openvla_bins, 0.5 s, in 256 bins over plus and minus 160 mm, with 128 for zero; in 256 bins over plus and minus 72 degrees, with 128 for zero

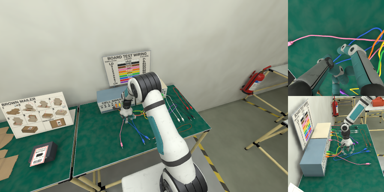R -155 203 970, -14 80 59, 84 -23 50, 39, tips 0 28 100, 17 -5 147, 16 22 109, -16 22 108, -17 -6 147. Base. Camera 1731, 0 -73 -68

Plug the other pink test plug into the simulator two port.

107 180 68 107 56 69 64 128 128 128 128 128 128 128 128 128 128 128 128 128 128 128 128 128 128
